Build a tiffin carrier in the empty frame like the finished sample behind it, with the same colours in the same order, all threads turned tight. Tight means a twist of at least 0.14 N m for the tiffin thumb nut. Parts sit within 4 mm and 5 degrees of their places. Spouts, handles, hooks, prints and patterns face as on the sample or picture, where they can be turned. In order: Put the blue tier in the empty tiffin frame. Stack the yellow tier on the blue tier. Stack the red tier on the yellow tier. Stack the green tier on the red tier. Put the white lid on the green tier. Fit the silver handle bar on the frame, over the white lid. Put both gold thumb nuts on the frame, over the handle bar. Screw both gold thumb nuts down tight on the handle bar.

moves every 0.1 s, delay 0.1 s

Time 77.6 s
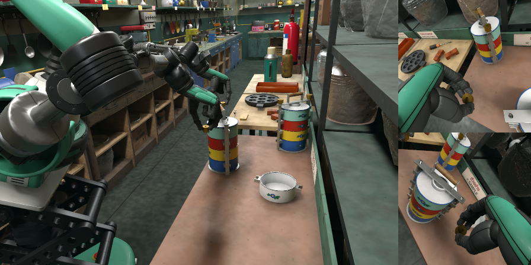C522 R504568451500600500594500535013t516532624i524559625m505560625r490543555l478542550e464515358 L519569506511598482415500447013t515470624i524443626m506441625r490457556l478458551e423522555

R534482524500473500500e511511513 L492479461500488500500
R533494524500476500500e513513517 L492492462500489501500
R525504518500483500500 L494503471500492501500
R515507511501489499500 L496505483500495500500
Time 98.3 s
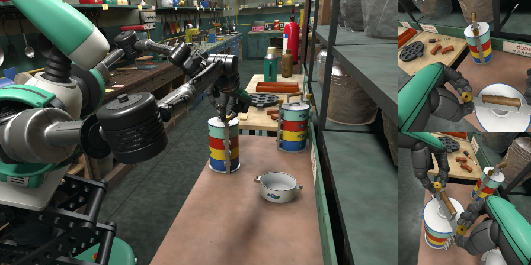C522 R519570460482595525580499561014t515532624i524561625m506561625r490540565l478539559e472536357 L515570491513595472410500457015t515468624i524439626m506437625r490460566l479461559e425524555

R497500499500548500500t504532485i497485493m499485492r500500497l501501497 L502500502499549500500t504468485i497517493m499519492
R497499500500548501500t504531486i497483493m500483492r500500497e503485518 L503500502499548500500m499517492r500500497l501500497e498520508
R497499500500548501500l501500498 L503500502499547500500m499517492r500500497l501499498
R497499501500552501500r500500497l500500498 L503500501499548500500l501499498
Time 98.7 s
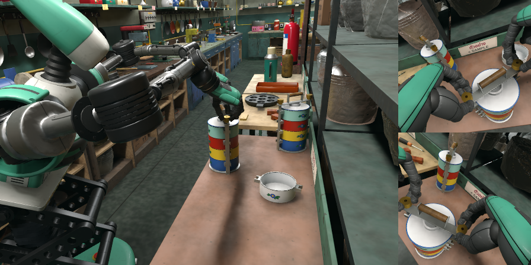C522 R518570461501595532600500499012t515533624i523560625m507561625r490540561l479540556e472529362 L515570491493595471403500524012t517467624i524440625m507439625r490460562l479460556e424531558

R497499501499558500500t503529487i498485494m498485493l500500498e505479556 L503499500499550500500t502471487i497514494m498516493r500500497l500500498
R497499502499559500500t502527489i498487495m498486494r500501497l500500498e501478565 L502499500499542500500t501473489i497513495m498515494l500500498
R497499502500556500500t502525490i498488496m498487495r500501497l500501498 L501499500499529500500t501476490i498512495m499514494r500499497l500500498e523509487
R497498501500543500500t501523491i498489496m499489495l500501498 L499499499500515501500t500478491i498512496m500513495l500499498
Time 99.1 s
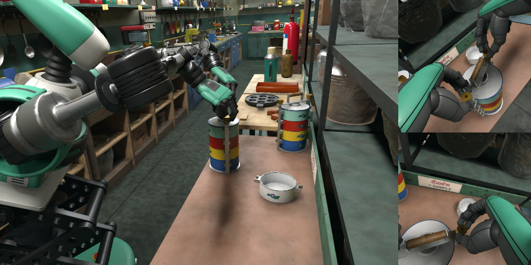C522 R518570461522595522570501428013t515533624i523560625m506561625r490541558l479540553e473522385 L516570492479595478431501572012t516467624i523440625m506439625r491460559l479460553e434535553

R498499500499528500500t501521492r500501498 Lt501479492i499511496
R499499499500514500500t501520493i499490497m500490496l500501499 L499499499500501501500m499513495r499499498l500499499
Rt502519493r499501499l500501499 Lt500481493i498510497m499512495l500499499
R499499499500501500500r499501499 Lt499487496i498506498m499509497
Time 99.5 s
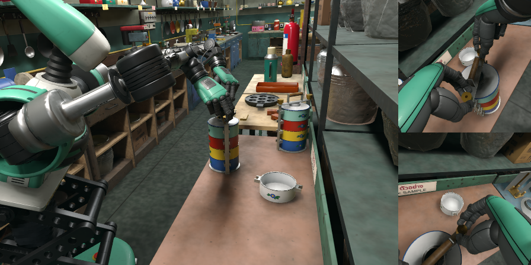C522 R518570461528595516548501412013t514532624i524559625m506561625r490542556l478542551e473523394 L516570492478595479434501575013t516467624i524440625m507439625r490458557l478459551e435536552

R500499499i498492497m500491496 Lr500498499
Rt502519494r500501500 Lt500486496
Rt502517494i498493497m500492496 Lt500487496i499506498m500508497
R500499499500498500500t501508498i499497499m500496499 L499500500t500494498i500503499m500504498r500501500
R500499499500496500500t500501500i501500500m499500500r500499500 Lt500501500i500499500m500499500
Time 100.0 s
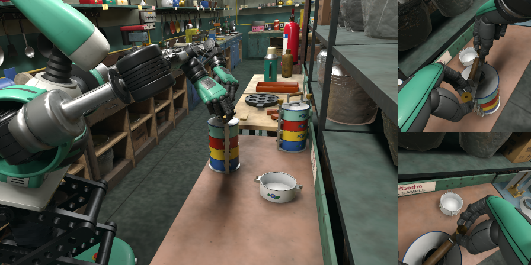C522 R518570461527595515548500412013t514532624i524559625m506561625r490543556l478542551e473523394 L516570492477595479434501575013t515468624i523440625m507439626r490457556l478458551e435536552

R500499499500485500500t500499500i501501500m500501500e500495484 L499500500500499500500t500501500
R501499498501472500500t500499500i500502500m500502500 L499500500500497500500t500502500i500498500m500499500
R502499497501457500500t500499500i500503500m500502500 L499500500500486500500t500502500i500498500m500498500
R502500497500445500500t500497499i500504500m500504500 L498500501500472500500t500504500i500496500m500496500
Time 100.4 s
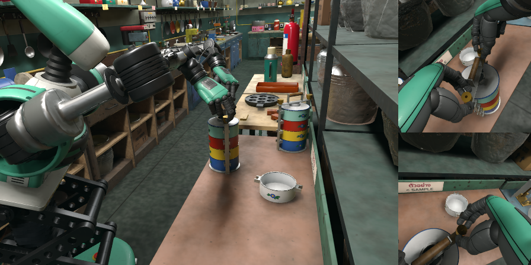C522 R518570461523595522569500428018t514529625i524561625m506563625r490542556l478542551e474522382 L516570492478595478432501573018t515470624i524438625m506436626r490458556l478458551e433535553

R502500498500443500500t500496499i500505500m500504500r500500503l500498504e496510439 L497499501500461500500i500496500m500495500r500500503l500502504
R502499498501448500500i499504500r500499503l500499503 L497498500500457500500m500497499r500501503l500501503
R502499499501453500500t501499500m500502500r500499507l501498506 L497498499500456500500i500498500r500502507l501502506
R502500500501454500500l500500503 L497499499500455500500r500501505l501501504
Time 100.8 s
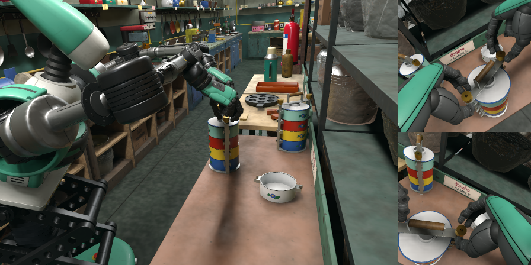C522 R518570461502595531600500494026t514525624i524566625m506567625r490541559l478541554e472528362 L515570492492595470404500528025t515473624i524434625m506432625r490459559l478460554e423530558

R503500501501454499500l500500503e498520479 L498499498500454500500r500500504l500500503
R503499501501454499500r500500502l500500502 L498499498500453500500m500501500r500500502l500500502
R503499501501454500500r500500502 L498499498500449500500r500500502l500500502e518475479
R503499502501454500500r500500502 L498498497500445500500r500500502
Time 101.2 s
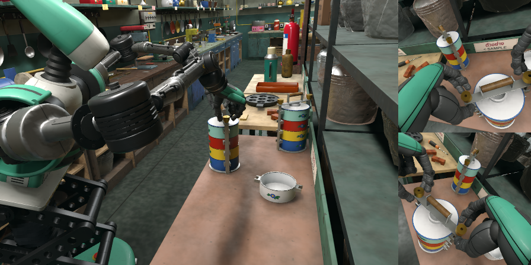C522 R519570461484595526584499555026t515526624i524567625m506567625r490541564l478540558e472536357 L515571491511595471406499465026t515473624i524433625m506432625r490460564l478461558e424521554

R502500502501464500500l501500501 L499499497501444500500e536473461
R501500501501476500500 L499500498501447500500e541487460
R500499500501488500500l501499501 L499499497501459500500e535502471
L499500498500474501500
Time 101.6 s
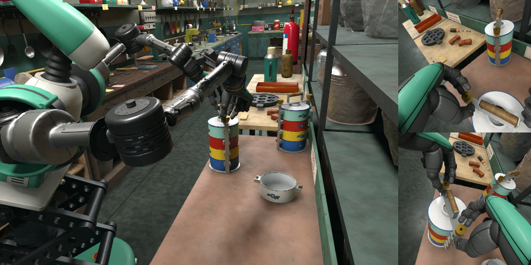C522 R519570461474595517552499586026t515526624i524567625m506568625r490541566l479540559e475542362 L515570491528595485455500411026t515473624i524433625m506433625r490459566l478461559e437515540

L500500499500487501500
hold
hold
hold
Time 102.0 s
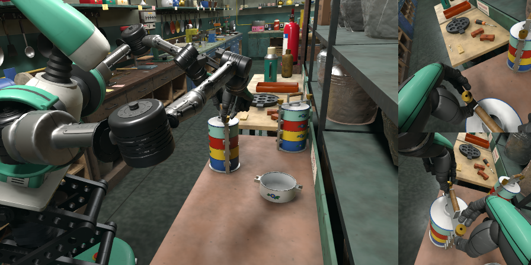C522 R519570461474595517550498586026t515526624i524567625m506568625r490541566l479539560e475542362 L515570491530595490471500404026t515473624i524433625m506433625r490459566l478461559e440515537

hold
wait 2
R499500499
hold
hold
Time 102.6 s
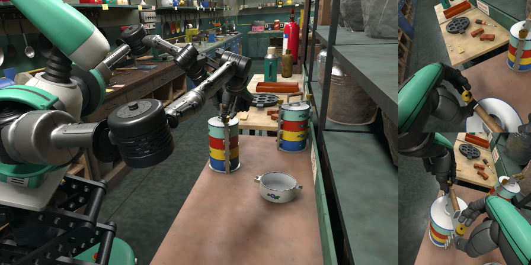C522 R519570460474595517550498586026t515526624i524567625m506568625r490541566l479539560e475542362 L515571491530595490470500405026t515473624i524433625m506433625r490459566l478461559e440515537

hold
R499500501t500504500i500496500m500495500 L500500501500502500500t500496500i500505500m500504500
R499499501499500499500 L500499502500506500500
R499499501499502499500i500496500m500495500 L500499502500518500500i500505500m500504500
R499499501500506500500t500503500i500495500m500495500 L500499502500531500500t500497500i500505500m500504500
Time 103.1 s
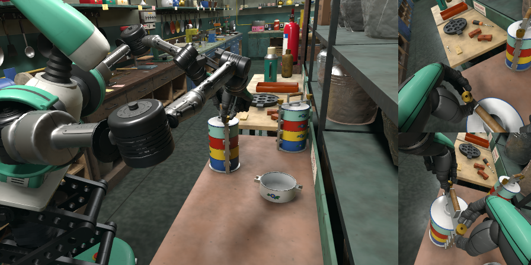C522 R519570461474595517551499586019t515530624i524564625m506563625r490541566l479539560e475542362 L515571491528595487460500408018t515470624i524437626m506436625r490459566l478461559e438516540

R499500499500518500500t500503500 L500500503500546500500t500497500i500501500m500499500e468521539
R498500498500530500500t500499500i500499500m501500500 L501500502500556500500t500497500
R497499498500540500500t501511497i499495498m500495497r500500499l500500499e490475485 L501500502500557500500t500495499i499505499m500503499
R497500499500545500500t503524491i498488495m499489494r500500497l500500497 L502500502499553500500t502483494i498512496m499511496r500500498l501500498
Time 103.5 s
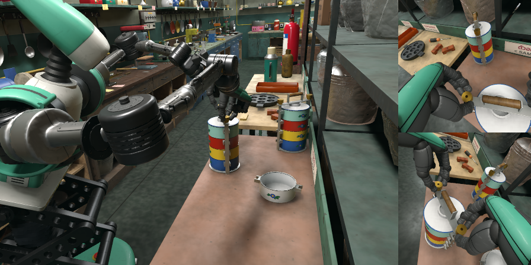C522 R519570461482595525579499562016t515531624i524561625m507561625r490541566l479539559e472536357 L515571491513595473410500456016t515468624i524438626m506436625r490459566l478461559e425525555

R497500499500548500500t504533486i497484494m499484492e497479505 L502500502499549500500t503472487i497518493m499517493r500500497
R497499500500548500500t504531486i497484494r500500497l501500497 L503500502499548499500t503469486i497518493m499516493l501500497
R497499501500548500500t504531486i497483493m499485493r500500497l501501497 L503499502499547499500t503469486i497518493m500516493r500500497
R497499502500550500500 L503499501499548500500r500500497l500500498
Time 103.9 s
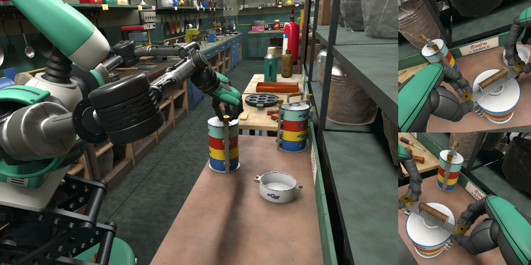C522 R518571461501595531600499500012t515533623i524561625m507559624r490540562l479539556e472528362 L515570492493595470403500522011t516466624i524440625m506440624r490460562l479461557e423532558

R497499502500554501500t504529487r500500497l500500498 L503500500499550501500t503471487i497516494m499514494l500500498e530516487
R497499502500557501500t504528488i497484494m500487494l500500498e503483560 L502499499499545500500t502475490i497514495m498512495r500500497l500500498
R497498502500558500500t503526489i498486495m500489495r500501497l500500498 L501499499499531500500t501479492i497512496m499510496l500499498
R497499502499549500500t503524490i498487495m500490495l500501498e499498557 L500499499499517500500t501481493i497511496r500499497l500499498
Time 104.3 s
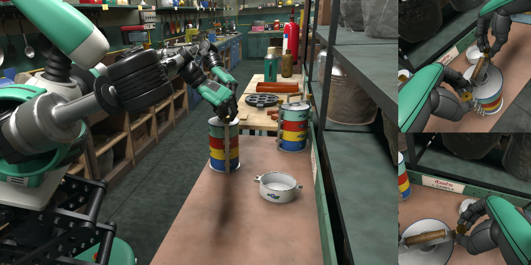C522 R518571461522595523572500431012t515533624i524560625m506558624r490541559l479540553e474523384 L516570492478595478431501573011t516466624i525440626m505439625r490460559l479460554e434536553

R497499501499533500500t503523492i498488496m500491496r500501498 Lt501483494i497510496m501509497l500499498
R498498500500517500500t503521492r499501498l500501499 Lt500485495m500508497l500499498
R498498499500507500500t503520493i498489496m500492496l500501499 Lt500486495i498509497m500507497r499499499
R499499499t502519493i498490496r500501499 Lr499499499l500499499
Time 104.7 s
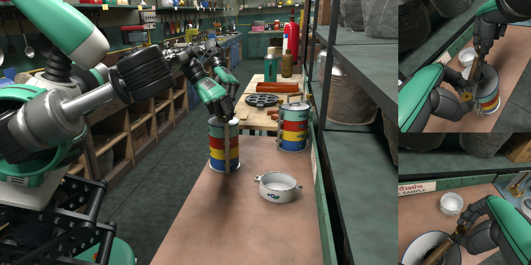C522 R518571461528595515547500412013t515532624i524560625m506559625r490542556l478541551e474523394 L516570492477595479436501576012t515467624i524440626m506439625r490459557l478459552e436537552

Rt502518494m500493497r500501499 Lt501485495m500508497
Ri498491497 Lt501482493i498511496m500509496r500499499
R499498500500498500500t501509498i499495499m500496499 L499500500t500491497i499506498m500505498
R499498500500497500500t500501500i501500500m499500500r500499500 Lt500501500i499500500m499500500r500500501
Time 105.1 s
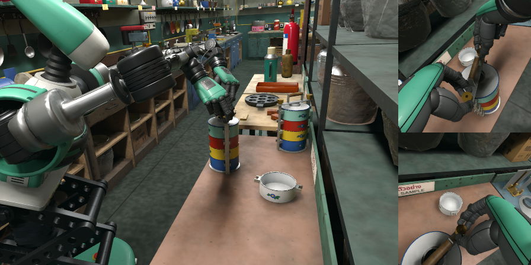C522 R518571461528595515547500412013t515532624i524561625m507559625r490543556l478541551e474523394 L516570492477595479435501576012t515467624i524440626m507439625r490458556l478458551e436537552

R500498500500488500500t500499500i500501500m500501500 Li500499500m500499500r500501501
R500499499500475500500t500499500i500501500m500502500e500495471 L499499500501498500500t500501500i500498500m500498500
R501499498500460501500t500498499i500502499m500502499 L498500500501488500500t500502500i500498500m500498500
R502499497500447501500t500497499i500502499m500502499e499503440 L498500500500474500500t500503500i500497500m500497500
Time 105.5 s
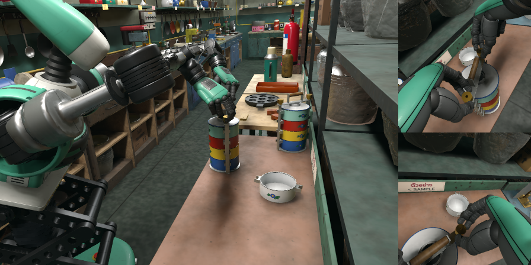C522 R518571461521595523572500431018t516530624i524563626m506561625r490542556l478541551e474522384 L516571492478595479431500572017t515469624i524438626m506437625r490458557l478458551e434537553

R502498498501443500500t500496500i500504500m500506500r500499502l501498502 L498498501500463500500t500505500i500494500m500495500r500500502l500501501
R502499499501446500500m500506501r500499506l501498505 L497498500500457500500t500503500m500497500r500501504l501503503
R502501499500451500500r500499505l500499504e495518457 L496500499500454500500i500497499r500501503l500501504
R504501500501454500500l500499503 L497500499499454500500r500501506l500501503
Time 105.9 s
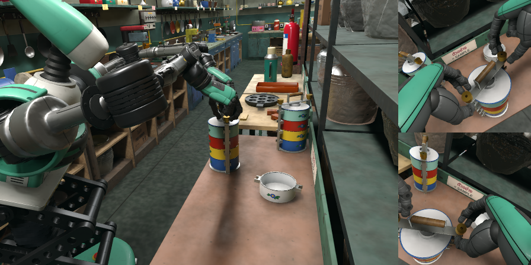C522 R518570461500595531600500499026t515526624i524567625m506567625r490540561l479539555e472528363 L515571492492595470403500524026t515473624i524432626m506433625r490459560l478460554e423531558

R503500500501455500500r500501504l500500502 L498499499499454499500l500500502
R503500500501455500500 L498498498500453500500r500500504l500500502
R503499501501454500500l501500502 L498498497500449500500r500500502l501500502
R503500501501454500500r500500502 L498499498500445500500
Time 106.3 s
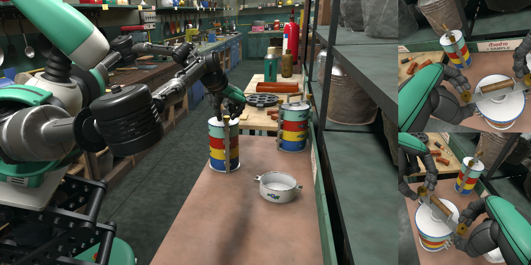C522 R518570461483595525581499559027t515526624i524567625m506568625r490541564l479539557e472537357 L515571491512595471409499459026t515473624i524432625m506433625r490460565l478460557e424522555

R502500501501462500500l500500502e508518514 L499499498501444500500r500500501l500500502
R501500501501474500500r500499501l500500502 L500499498501446500500l500500502e539480459
R500500501500487500500 L499499497501458500500
L499500498500473501500
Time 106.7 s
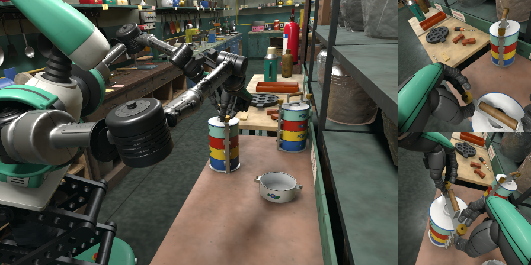C522 R519570461474595517552499586027t515526624i524567625m506568625r490540566l479539559e475542362 L515571491529595486457500410026t515473624i524432625m506433625r490460566l478460559e436514540

L499500499500487501500
L499500500500495501500
hold
hold
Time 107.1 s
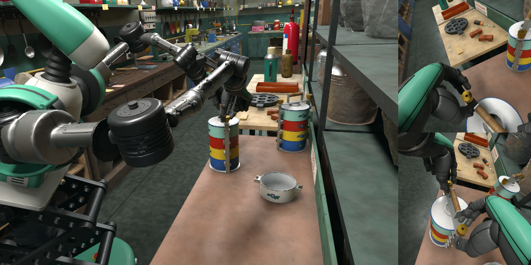C522 R519570461474595517551499586027t515526624i524567625m506568625r490540566l479539559e475542362 L515571491530595490468499405026t515473624i524432625m506433625r490460566l478460559e439513537

R500499500t500501500i500498500m500498500 L500499500500502500500m500501500e500504503
R501499501t500504500i500495500m500495500 L500499501500506500500t500496500i499506500m500505500
R501499501500502500500i500494500m500495500 L500500502500517500500i499509500
R500499501500506500500t500504500i500494500m500495500 L500500502500531500500i500503500m500505500
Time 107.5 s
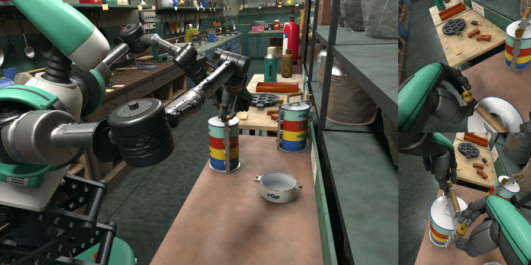C522 R519570461474595517552499585020t515529624i524563626m506564625r490540566l479539559e475542363 L515571491528595487459500409019t515471624i524437625m506436625r490460566l478460559e437514540

R498499500500517500500t500504500m500496500 L500500503500546500500t500497500i500504500m500499500
R497500499500530500500 L501500502500556500500i500499500
R497499498500540500500t500505499i499496499m500497499e490475485 L501500502500557500500t500502500m500501500e468530534
R497500498500545500500t502518494i498490496m500491495r500500498l500501498 L502500502500553500500t501489497i499505498m500507498r500500499l501500499
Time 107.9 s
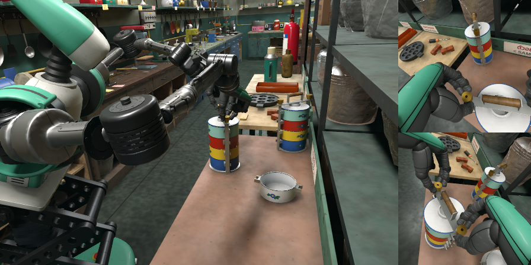C522 R519570461482595525579499561015t515531624i524560626m506562626r490540566l479539559e472536358 L515571492513595472409500458018t515469624i524436625m506436625r490460566l478460559e424523555

R497500499500548500500t504529488i497485494m499485492r500500497l501500497e497479505 L502500502499549500500t502477492i498513496m500514495r500500497l501500498
R497499500500548500500l501500497 L503499502499548499500t504468486i497517494m499516493l501500497
R497499501500548500500t504529487i497485494m499485493r500500497l501501498 L503499501499547500500m499515493r500500497
R497499501500551500500t504528488r500500497l501500498 L503499501500548500500t503469486i497517494m499516493r500500497l500500498e521517495
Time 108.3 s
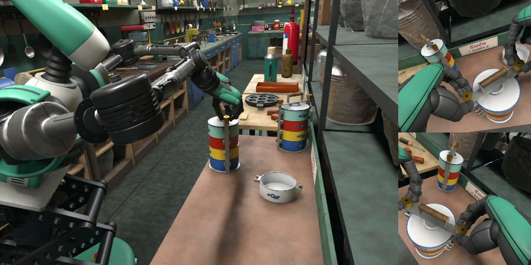C522 R518570461501595532600500499011t515533624i524559625m506560624r490540563l479540556e472529363 L515571492493595470403500524011t516466623i523439625m505440624r490460563l479460556e423530558

R496499502500556500500t504526489m500486494l500500498 L503499500500550500500m500515493r500500497l500500498
R497499502499558500500t504525490i497486495m500487494r500500497l500500498e503484562 L502499500499543500500r500500497l500500498
R497498503499557501500t504522491i497488495m500488495l500500498e498486565 L501499499499530500500t502472488i498516494m500513494r500500497l500499498
R496498502499546500500t503520493i497489496m499489496r500501497l500501498 L499499499499516500500t501475489i498514495m500512495l500499498
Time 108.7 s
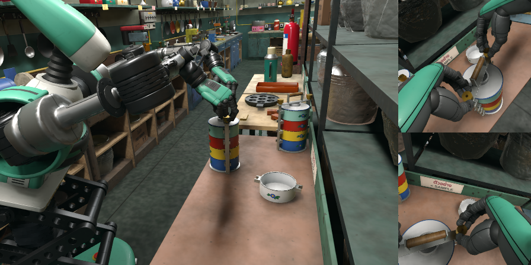C522 R518570462522595523571500429012t515533624i525558625m506560625r491540559l479540554e474523385 L516570492478595478431501573011t516466624i523439625m505440625r490460560l479460554e434534552

R496499501500530500500t503517494i497490496m499491496l500501498 Lt501477490i498513495m500511495r500499498l500499498
R498499500500515500500t503516495i498491497 Lt501479492i498512496m501510496r500499498l500499498
Rt503514496i498492498m500492497r499501499l500501499 Lt501480493i498511496
Rm500493497r499501499l500501499 Lt501481493m500509496r500499499
